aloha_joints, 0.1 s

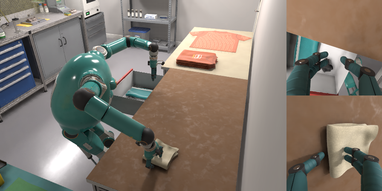R joints 74 124 -89 99 140 -50 -80, 353 -560 848, 21 27 -94, 59 73 34, 49, tips 0 -34 145, 12 32 146, -12 33 147. L joints 92 72 -57 112 -84 91 -42, 468 201 904, -2 -8 -100, -24 -97 9, 30, tips 0 24 146, 12 -23 147, -12 -23 147. Torso joints 406. Base. Camera 218 -1362 1738, 9 84 -53, 99 -12 -3
[1.613, 1.254, -1.000, 1.954, -1.466, 1.596, -0.740, 0.24, 0.000, 0.024, 0.146, 0.012, -0.023, 0.147, -0.012, -0.023, 0.147, 1.300, 2.159, -1.545, 1.727, 2.435, -0.870, -1.392, 0.39, 0.000, -0.034, 0.145, 0.012, 0.032, 0.146, -0.012, 0.033, 0.147, 0.406, 0.000, 0.000, 0.000]

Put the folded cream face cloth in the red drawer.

[1.613, 1.254, -1.000, 1.953, -1.466, 1.596, -0.740, 0.24, 0.000, 0.025, 0.145, 0.012, -0.024, 0.147, -0.012, -0.023, 0.146, 1.299, 2.159, -1.546, 1.729, 2.435, -0.868, -1.391, 0.34, 0.000, -0.029, 0.145, 0.012, 0.028, 0.146, -0.012, 0.028, 0.147, 0.405, 0.000, 0.000, 0.000]
